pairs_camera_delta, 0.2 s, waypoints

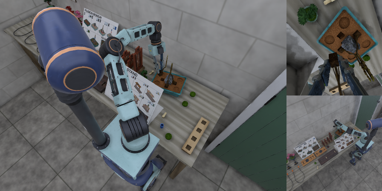R 114 -181 1124, 18 78 61, 85 -43 30, 25. Base. Camera 1026, -1 -57 -82

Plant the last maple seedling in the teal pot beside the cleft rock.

position x=-4 y=-3 z=+18 rotation rx=+0.2 ry=-5.0 rz=-7.8 grip=-24
